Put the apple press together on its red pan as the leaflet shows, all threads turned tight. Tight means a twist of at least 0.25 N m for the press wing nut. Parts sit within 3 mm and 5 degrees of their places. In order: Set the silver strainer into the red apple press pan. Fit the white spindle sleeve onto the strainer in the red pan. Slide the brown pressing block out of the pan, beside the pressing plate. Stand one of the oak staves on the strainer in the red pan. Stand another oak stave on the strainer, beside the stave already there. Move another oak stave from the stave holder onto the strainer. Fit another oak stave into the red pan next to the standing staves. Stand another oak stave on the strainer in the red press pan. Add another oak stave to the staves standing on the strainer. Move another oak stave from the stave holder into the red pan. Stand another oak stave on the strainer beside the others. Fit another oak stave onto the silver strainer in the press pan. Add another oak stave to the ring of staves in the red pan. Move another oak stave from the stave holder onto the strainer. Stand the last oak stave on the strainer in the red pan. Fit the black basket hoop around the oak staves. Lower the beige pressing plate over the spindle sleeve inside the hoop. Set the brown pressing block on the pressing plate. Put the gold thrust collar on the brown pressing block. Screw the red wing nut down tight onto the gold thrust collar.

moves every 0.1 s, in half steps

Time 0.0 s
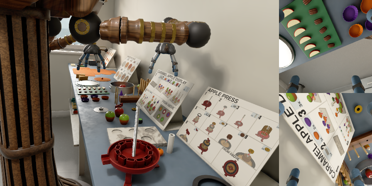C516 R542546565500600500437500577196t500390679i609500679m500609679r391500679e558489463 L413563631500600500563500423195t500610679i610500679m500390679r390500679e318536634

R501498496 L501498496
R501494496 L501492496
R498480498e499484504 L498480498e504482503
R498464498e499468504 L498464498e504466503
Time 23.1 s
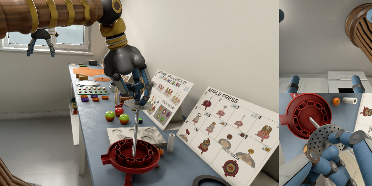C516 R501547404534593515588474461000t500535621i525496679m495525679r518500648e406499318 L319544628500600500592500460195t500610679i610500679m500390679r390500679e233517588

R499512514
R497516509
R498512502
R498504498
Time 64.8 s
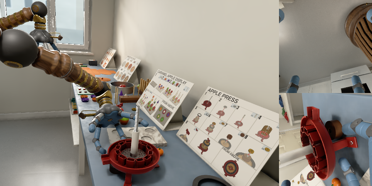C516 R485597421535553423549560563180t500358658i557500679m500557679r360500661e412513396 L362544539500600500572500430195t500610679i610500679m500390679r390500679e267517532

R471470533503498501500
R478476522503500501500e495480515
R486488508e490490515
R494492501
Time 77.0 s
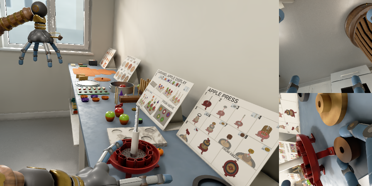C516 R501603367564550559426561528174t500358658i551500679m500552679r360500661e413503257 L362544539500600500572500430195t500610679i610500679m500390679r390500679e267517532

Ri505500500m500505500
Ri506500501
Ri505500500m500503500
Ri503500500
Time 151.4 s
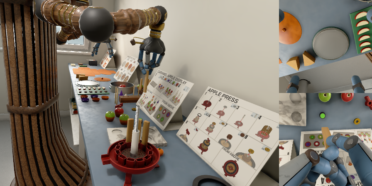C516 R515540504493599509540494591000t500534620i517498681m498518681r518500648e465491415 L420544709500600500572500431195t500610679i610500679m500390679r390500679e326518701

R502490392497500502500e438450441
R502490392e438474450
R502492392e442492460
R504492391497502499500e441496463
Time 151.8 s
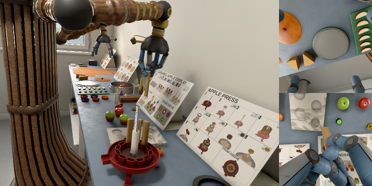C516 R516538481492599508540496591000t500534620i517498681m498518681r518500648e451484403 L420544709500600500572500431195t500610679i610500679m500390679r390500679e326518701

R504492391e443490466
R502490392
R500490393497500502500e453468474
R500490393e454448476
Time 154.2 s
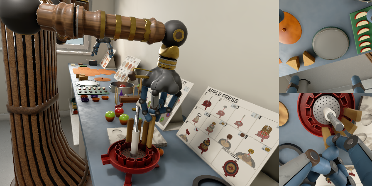C516 R519563409491600505541499591000t500534620i517498681m498518681r518500648e422489390 L420544708500600500572500431195t500610679i610500679m500390679r390500679e326517701

hold
R498500504
hold
R498498501
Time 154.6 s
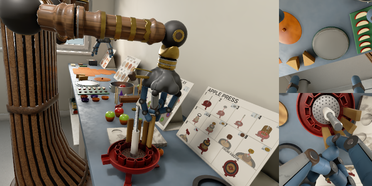C516 R519563409491600505541499591000t500534620i517498681m498518681r518500647e422489391 L420544708500600500572500431195t500610679i610500679m500390679r390500679e326517701

hold
R498500501503502498500
R496506500510506494500
R494506501510508494500
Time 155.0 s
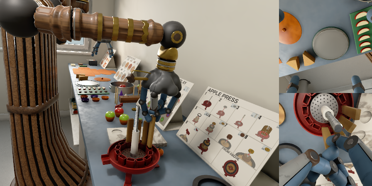C516 R519564409494599510544494590000t500534620i517498681m498518681r518500648e420491390 L420544709500600500572500431195t500610679i610500679m500390679r390500679e326517701

hold
hold
hold
R498502501502502499500
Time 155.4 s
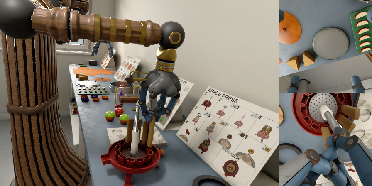C516 R519564410495599511544493589000t500534620i517498681m498518681r518500648e419492390 L420544708500600500572500431195t500610679i610500679m500390679r390500679e326517701

R498504501502506499500
R496506500
R496508500
R498512501
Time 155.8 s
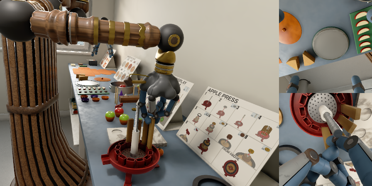C516 R519566410495599512547492588000t500534620i517498681m498518681r518500647e418494390 L420544708500600500572500431195t500610679i610500679m500390679r390500679e326517701

R498512501
R498506501
hold
hold
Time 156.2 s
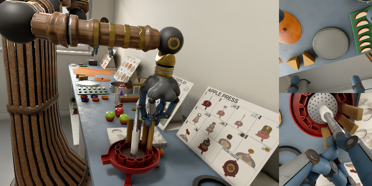C516 R519568410495599512547492588000t500534620i517498681m498518681r518500648e419495390 L420544708500600500572500431195t500610679i610500679m500390679r390500679e326517701

R498508501
R498518501
R498524501
R498522501e501506502
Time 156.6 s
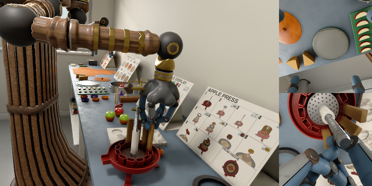C516 R519572410495599512547492588000t500534619i517498681m498518681r518500647e419497391 L420544708500600500572500431195t500610679i610500679m500390679r390500679e326517701

R498514501
hold
hold
hold
Ri505500500m500505500
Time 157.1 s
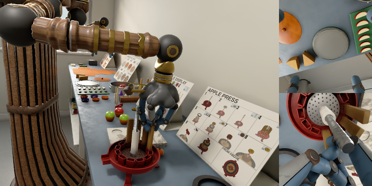C516 R519573410495599512547492588000t500534620i517498681m498518681r518500648e419497391 L420544708500600500572500431195t500610679i610500679m500390679r390500679e326517701

hold
Rt500500501m500505500
Rt500500502i505500500m500505500
Ri505501500m501505500
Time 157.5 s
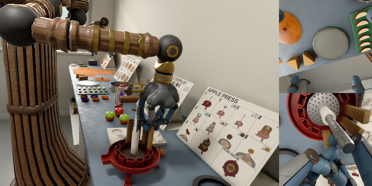C516 R519573410495599512547492588000t500534621i523498680m498524680r518500647e419497391 L420544708500600500572500431195t500610679i610500679m500390679r390500679e326517701

Ri505501500m502505500
Ri505501500m502505500
Rt500499500i505501500m501505500
Rt500499499m501503499
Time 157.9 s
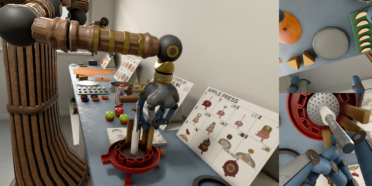C516 R519573410495599512547492588000t500534620i528500680m500529680r518500648e419497391 L420544708500600500572500431195t500610679i610500679m500390679r390500679e326517701

Ri502501499
hold
Rt500500501
R497496499t500500502
R497482499
R496466505t500500502
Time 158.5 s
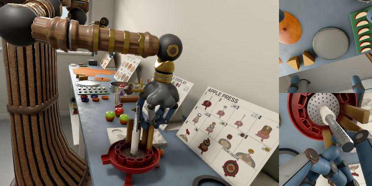C516 R519572410495599512547492588000t500534621i530500679m500530679r518500647e419496391 L420544708500600500572500431195t500610679i610500679m500390679r390500679e326517701

R496450525
R496444553t500500499
R496462581e514484501
R494490601500498500500e522498506
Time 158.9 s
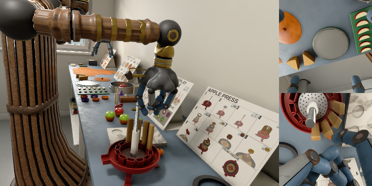C516 R518562420496599511547492588000t500534620i530500679m500530679r518500648e420493390 L420544708500600500572500431195t500610679i610500679m500390679r390500679e326517701

R496502611t500500501e528506509
R496502611503498501500e532510511
R495502610t500500502e536514514
R493502611e543516519
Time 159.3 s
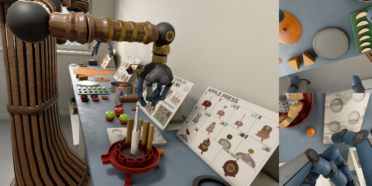C516 R518563445496599511546492589000t500534621i530500679m500530679r518500647e426494393 L420544709500600500572500431195t500610679i610500679m500390679r390500679e326517701

R494502608e546512519
R495502610e550510522
R495502610503498501500t500499500e555512526
R495502610t500499499e557512529
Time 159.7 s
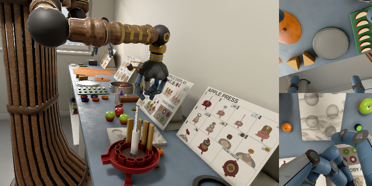C516 R517564469495599511545492589000t500535620i530500679m500530679r518500648e437496398 L420544709500600500572500431195t500610679i610500679m500390679r390500679e326517701

R495502610e559514533
R493502611502498499500e565512541
R492502609t500500501e565512543
R494502608t500500502e565514548
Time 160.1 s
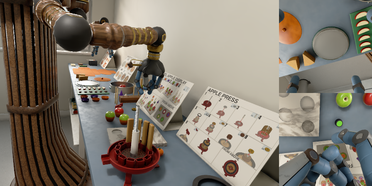C516 R516564493495599512544492589000t500534619i530500679m500530679r518500647e451499406 L420544709500600500572500431195t500610679i610500679m500390679r390500679e326517701

R494502608e568510553
R494502608e568510557
R494500608503498501500t500500501e567510563
R494502608t500500499e565510568
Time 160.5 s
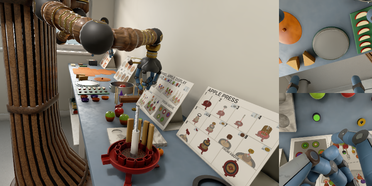C516 R515565518495599512544491589000t500534620i530500679m500530679r518500648e467501419 L420544709500600500572500431195t500610679i610500679m500390679r390500679e326517701

R494502608502498499500e564510574
R494502608e563510579
R495500607t500500501e559506581
R495502607e555508586
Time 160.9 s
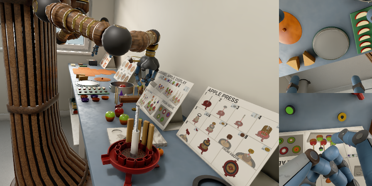C516 R514566542494599512543492590000t500534619i530500679m500530679r518500648e481502436 L420544709500600500572500431195t500610679i610500679m500390679r390500679e325517701

R494502608t500500502e550504586
R493502606502498499500e547500588
R493500606e542502591
R494500608e537504594
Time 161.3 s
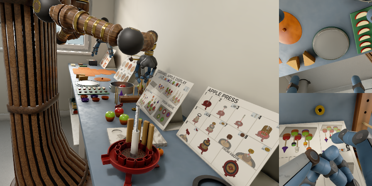C516 R513566566494599512542492590000t500535621i530500679m500530679r518500648e492502457 L420544709500600500572500431195t500610679i610500679m500390679r390500679e325517701

R494502608503498498500t500499500e531504597
R494502605t500499499e526502596
R494502605e522500601
R495502607e517500604
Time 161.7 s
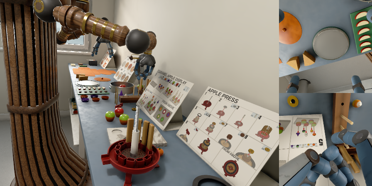C516 R513567591494599512542491590000t500534619i530500679m500530679r518500648e498502479 L420544709500600500572500431195t500610679i610500679m500390679r390500679e325517701

R497502606t500500501e512496604
R499502605t500500502e508492604
R499500605503498498500e502494606
R500500607t500500502e495494607
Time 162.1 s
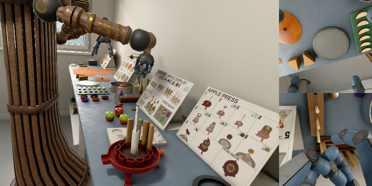C516 R512568615494599513541491591000t500534621i530500679m500530679r518500647e500501503 L420544709500600500572500431195t500610679i610500679m500390679r390500679e325517701

R502502606e490492610
R502502603t500500499e484492611
R503502605e477490611
R503502605503498498500e471486612
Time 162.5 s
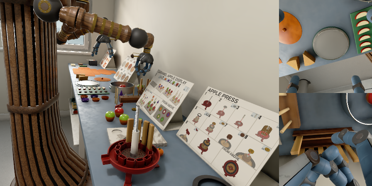C516 R513569639494599513541491591000t500534620i530500679m500530679r518500648e496499527 L420544709500600500572500431195t500610679i610500679m500390679r390500679e325517701

R503502605t500500501
R505502599
R504500581t500500502
R503500556
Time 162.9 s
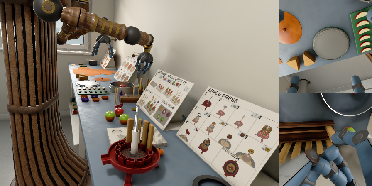C516 R514570661493599513540491591000t500534621i530500679m500530679r518500647e487496551 L420544709500600500572500431195t500610679i610500679m500390679r390500679e325517701

R503498526
R502496503
Rt500499500
Rt500499499
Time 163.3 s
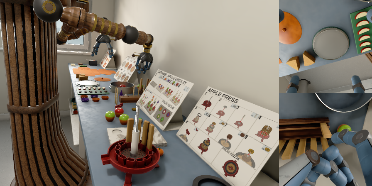C516 R514570664494599514540490591000t500535620i530500679m500530679r518500648e485496555 L420544709500600500572500431195t500610679i610500679m500390679r390500679e326517701

hold
hold
Rt500500501
Rt500500502
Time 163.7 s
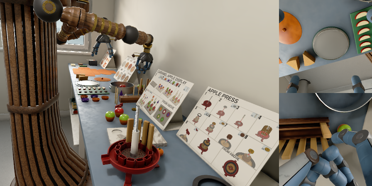C516 R514570664494599514540490591000t500534620i530500679m500530679r518500647e485496555 L420544709500600500572500431195t500610679i610500679m500390679r390500679e325517701

hold
Rt500500502
hold
Rt500500499
R498504497
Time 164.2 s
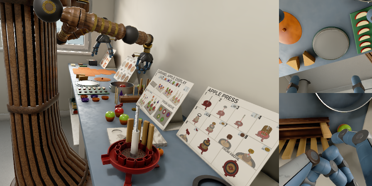C516 R514570664494599514540490591000t500534621i530500679m500530679r518500648e485496555 L420544709500600500572500431195t500610679i610500679m500390679r390500679e325517701

R497516495
R497532495t500500501
R498544497e487516514
R496546498t500500502
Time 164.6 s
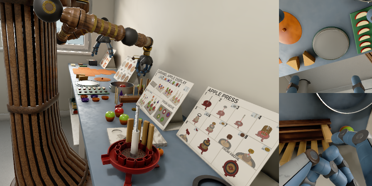C516 R514577664494599514540490591000t500534620i530500679m500530679r518500647e484499556 L420544709500600500572500431195t500610679i610500679m500390679r390500679e325517701

R496538498
R498530497
R498520497
R498512497t500499500
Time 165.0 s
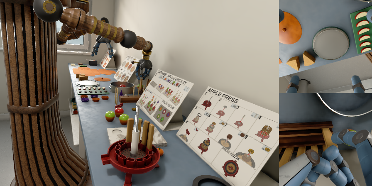C516 R514585664494599514540490591000t500535621i530500679m500530679r518500648e482502557 L420544709500600500572500431195t500610679i610500679m500390679r390500679e325517701

R498504497t500499499
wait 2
Rt500500501
Rt500500502
hold
R498496497
Rt500500501
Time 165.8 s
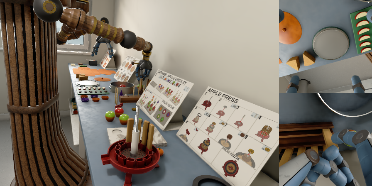C516 R514585664494599514540490591000t500534621i530500679m500530679r518500647e482503556 L420544709500600500572500431195t500610679i610500679m500390679r390500679e325517701

Rt500500499
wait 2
Rt500500501i495500500m500495500
hold
Rt500500502i495500500m500495500
Ri495500500m500495500
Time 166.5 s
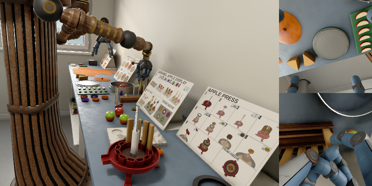C516 R514585664494599514540490591000t500534620i526500679m500526679r518500647e482503556 L420544709500600500572500431195t500610679i610500679m500390679r390500679e325517701

Ri495500500m500495500
Ri495500500m500495500
Rt500499500i495500500m500495500
Rt500499499i495500500m500495500
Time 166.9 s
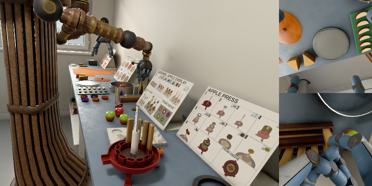C516 R514585664494599514540490591000t500535620i521500680m500521680r518500648e482503556 L420544709500600500572500431195t500610679i610500679m500390679r390500679e325517701

Ri495500499m500495499
Ri495501499m501495499
Rt500500501i494502499m502495499
Rt500500502i494503499m503495499
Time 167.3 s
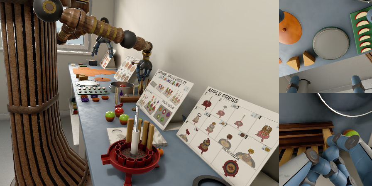C516 R514585664494599514540490591000t500534619i518499681m499519680r518500647e482503556 L420544709500600500572500431195t500610679i610500679m500390679r390500679e325517701

R498496497i493504498m504494499
R496484498t500500502i490505496m505492497
R495468496
R494442494
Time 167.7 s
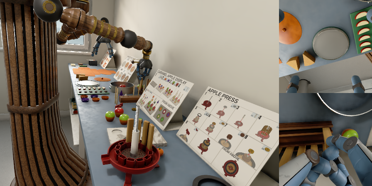C516 R514582664495599514540489591000t500534621i516499681m499519682r518500648e483501555 L420544709500600500572500431195t500610679i610500679m500390679r390500679e325517701

R491418493e513458499
R490400494e514448496
R487396486e516450491
R487402466e524458470
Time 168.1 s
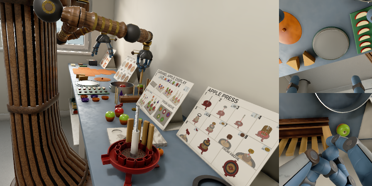C516 R513562662495599514540489591000t500534621i516499681m499519682r518500648e488492551 L420544709500600500572500431195t500610679i610500679m500390679r390500679e325517701

R492414442498502501500e531466450
R495440417498504501500e535486426
R496462398498506501500e537494409
R498480390499506503500e533504402
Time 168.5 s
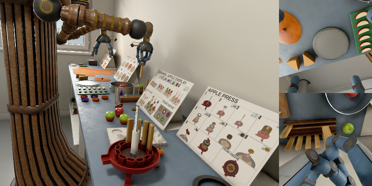C516 R512549649496599514542489590000t500534621i516499681m499519682r518500648e496487533 L420544709500600500572500431195t500610679i610500679m500390679r390500679e325517701

R499486387499506503500e527508403
R499488387498506501500t500500499i501502499m502495497e521508405
R497488388497506502500i504503500m503494497e514506401
R497488388497506502500i505504500m504493496e509506404
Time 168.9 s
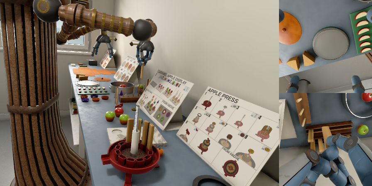C516 R512546622497599514547489588000t500534620i519499681m499519681r518500648e502489509 L420544709501600500572500431195t500610679i610500679m500390679r390500679e325518701

R500488389498506501500t500500501i502506499m505491495e504508403
R500488389498506501500i496506497m505490494e499504403
R499490387497506502500t500500502i491505496m504489494e494504402
R499490387497508502500e489504407
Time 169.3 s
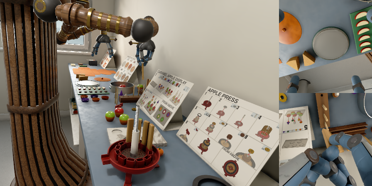C516 R512543598499599514551489585000t500534620i523501682m500515679r518500647e501490486 L420544709501600500572500431195t500610679i610500679m500390679r390500679e325517701

R500490389498508501500e484504405
R500490389498506501500t500500499m500499500e479502405
R501490386498506504500m501499500e474502404
R501490386497506502500m502498500e470504409
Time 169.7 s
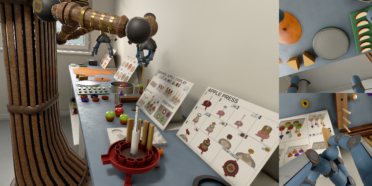C516 R512541574499599514555489583000t500534620i521501681m498517680r518500648e496491463 L420544709501600500572500431195t500610679i610500679m500390679r390500679e325518701

R502492388498506501500m505495499e465504412
R500492389498506501500t500500501m507492497e459502410
R502492388498506501500t500500502m508490495e455502415
R503494390498506501500e451502415
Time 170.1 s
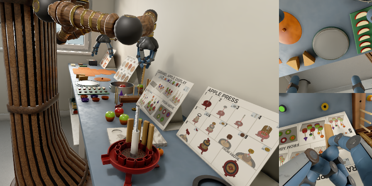C516 R513539553500599513559489580000t500534620i520502681m499518681r518500647e487492442 L420544709500600500572500431195t500610679i610500679m500390679r390500679e325517701

R503494390498508501500e446500416
R502494388498508501500
R502494388498506501500
R502494388498506501500
